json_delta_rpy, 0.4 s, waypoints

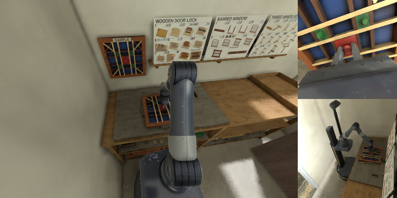R 547 -65 65, 0 -1 -100, -100 -1 0, 26. Base. Head -8 48. Camera 20 141 769, 66 -10 -74, -15 -99 0

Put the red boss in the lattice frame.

{"arm": {"position": {"x": 0.0, "y": 0.1, "z": -4.7}, "rotation": {"roll": 0.4, "pitch": 0.3, "yaw": 0.0}, "grip": 0.33}}
